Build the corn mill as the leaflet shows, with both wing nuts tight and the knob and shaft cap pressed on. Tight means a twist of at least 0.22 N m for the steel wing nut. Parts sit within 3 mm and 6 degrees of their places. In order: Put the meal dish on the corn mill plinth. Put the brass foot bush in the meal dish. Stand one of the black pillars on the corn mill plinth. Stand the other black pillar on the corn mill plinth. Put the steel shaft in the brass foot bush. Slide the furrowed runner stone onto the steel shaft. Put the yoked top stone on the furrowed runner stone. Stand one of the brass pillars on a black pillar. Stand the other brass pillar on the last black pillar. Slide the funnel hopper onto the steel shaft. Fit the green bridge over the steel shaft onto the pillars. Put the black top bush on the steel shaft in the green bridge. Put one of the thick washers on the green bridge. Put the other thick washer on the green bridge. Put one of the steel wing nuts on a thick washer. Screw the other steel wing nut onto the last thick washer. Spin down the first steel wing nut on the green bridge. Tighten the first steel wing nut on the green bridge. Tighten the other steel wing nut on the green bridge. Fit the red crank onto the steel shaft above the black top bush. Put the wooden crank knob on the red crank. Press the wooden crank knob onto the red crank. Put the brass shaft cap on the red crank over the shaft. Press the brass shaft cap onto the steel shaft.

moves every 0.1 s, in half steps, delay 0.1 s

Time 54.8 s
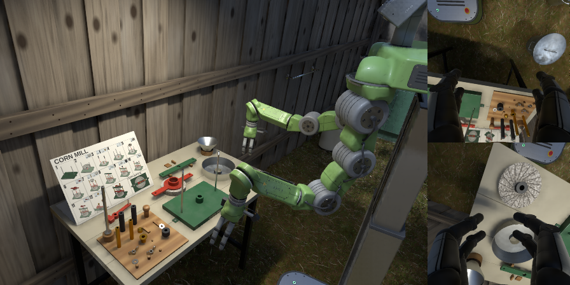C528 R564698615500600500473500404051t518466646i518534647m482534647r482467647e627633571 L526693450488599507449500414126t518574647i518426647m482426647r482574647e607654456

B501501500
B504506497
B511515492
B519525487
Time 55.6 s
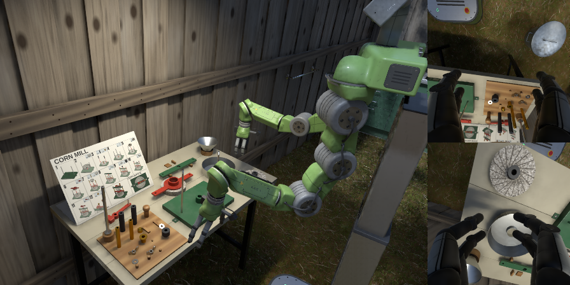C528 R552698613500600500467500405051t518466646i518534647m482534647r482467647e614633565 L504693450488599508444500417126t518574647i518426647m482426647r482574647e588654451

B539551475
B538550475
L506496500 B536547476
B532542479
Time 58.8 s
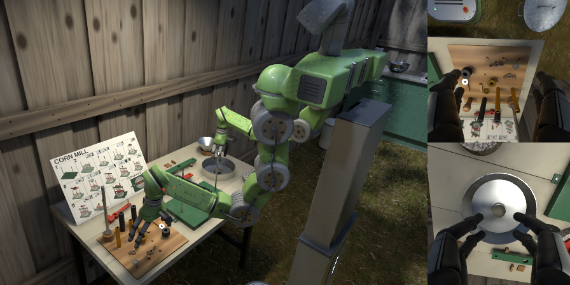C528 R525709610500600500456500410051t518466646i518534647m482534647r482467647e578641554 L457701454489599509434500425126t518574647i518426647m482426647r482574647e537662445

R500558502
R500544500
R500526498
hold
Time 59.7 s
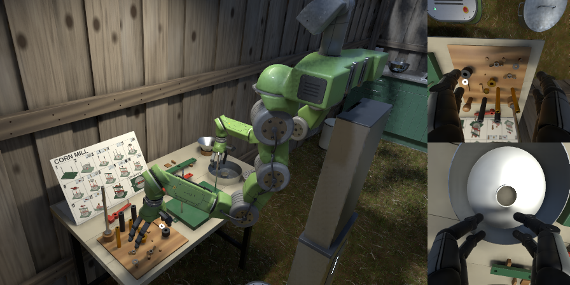C528 R525721610500600500456500410051t518466646i518534647m482534647r482467647e577643555 L457701454489599509434500425126t518574647i518426647m482426647r482574647e537662445

R527498473
R537500463
R539498461
R533500467
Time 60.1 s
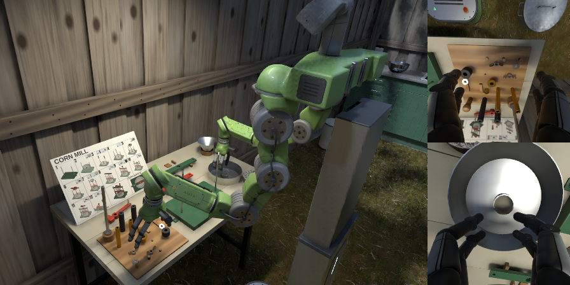C528 R529721606500600500456500410051t518466646i518534647m482534647r482467647e582647550 L457701454489599509434500425126t518574647i518426647m482426647r482574647e537662445

R524500479
R512500490
hold
hold
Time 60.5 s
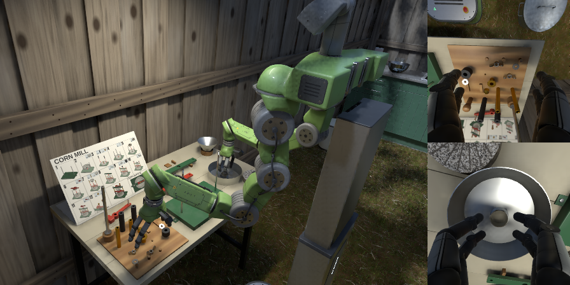C528 R534721601500600500456500410051t518466646i518534647m482534647r482467647e587650545 L457701454489599509434500425126t518574647i518426647m482426647r482574647e537662445

hold
hold
R502516498
R500532498
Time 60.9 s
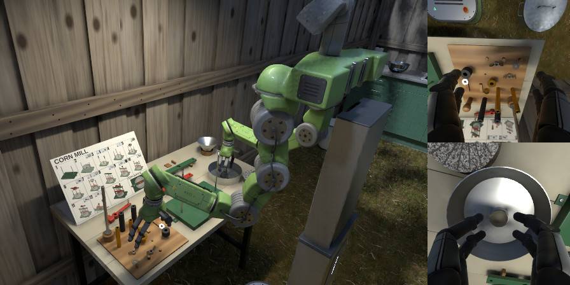C528 R534721601500600500456500410051t518466646i518534647m482534647r482467647e587650545 L457701454489599509434500425126t518574647i518426647m482426647r482574647e537662445

R500536500
R500532500
R502528500
R502520498
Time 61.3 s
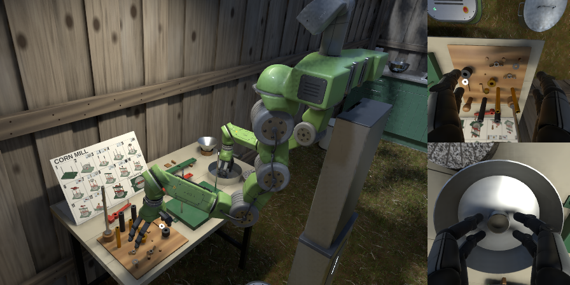C528 R534728601500600500456500410051t518466646i518534647m482534647r482467647e586650546 L457701454489599509434500425126t518574647i518426647m482426647r482574647e537662445

hold
R502502498
hold
Rr500499500
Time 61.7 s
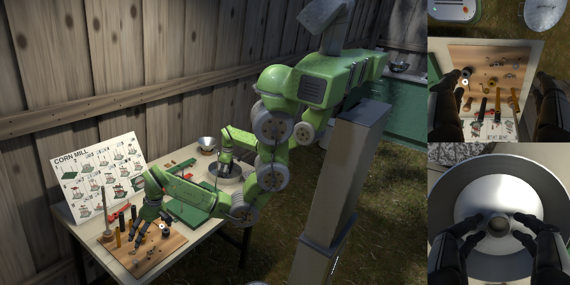C528 R534731601500600500456500410051t518466646i518534647m482534647r482467647e586651546 L457701454489599509434500425126t518574647i518426647m482426647r482574647e537662445

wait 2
R502500500t500505500i500495500m500495500r500506500
Rt500511500i500489500m500489500r500512500
Rt500512500i500488500m500488500r500512500
Rt500511500i500488500m500488500r500512500
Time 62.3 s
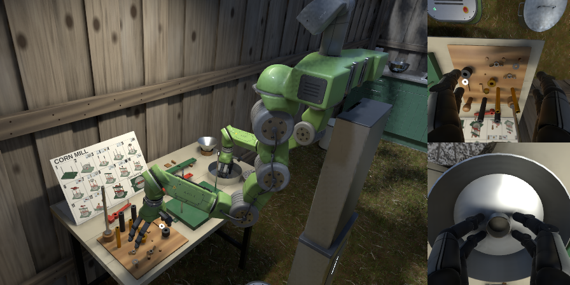C528 R534731601500600500456500410043t518471646i518530647m482530647r482470647e586651546 L457701454489599509434500425126t518574647i518426647m482426647r482574647e537662445

Rt500506498i500491497m500491497r500509497
Rt500515494i500478491m500477491r500523491
Rt500525488i500465482m500465482r500536482
Rt500526487i500464481m500463481r500537480
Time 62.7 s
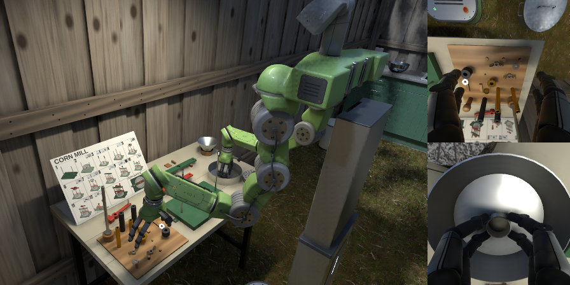C528 R534731601500600500456500410029t519477646i518522646m482523646r482477646e586651546 L457701454489599509434500425126t518574647i518426647m482426647r482574647e537662445

Rt500525488r500536481
hold
Rt499524489r500535482
hold
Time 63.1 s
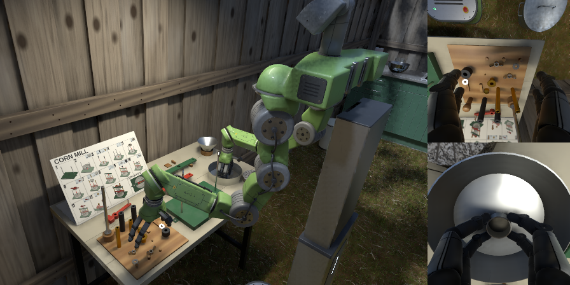C528 R534731601500600500456500410027t519479645i518522645m482522646r482479645e586651546 L457701454489599509434500425126t518574647i518426647m482426647r482574647e537662445

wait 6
R502490500
R502476500
R502468500
R502470498
